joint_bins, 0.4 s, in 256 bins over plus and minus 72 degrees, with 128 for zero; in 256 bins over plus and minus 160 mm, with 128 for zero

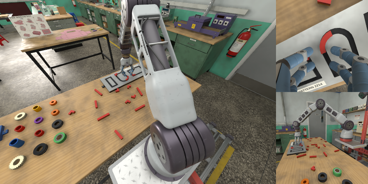R joints 18 49 83 0 49 -85, 894 -197 55, -2 1 -100, 39 92 0, 35, tips 18 -26 147, 18 26 147, -18 24 147, -18 -24 147. Torso joints 423. Base. Head -36 47. Camera 270 143 574, 55 -40 -74, -59 -81 0

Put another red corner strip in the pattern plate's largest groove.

134 115 155 128 114 139 74 128 128 128 128 128 128 128 129 128 128 128 128 128 128 128 128 128 128
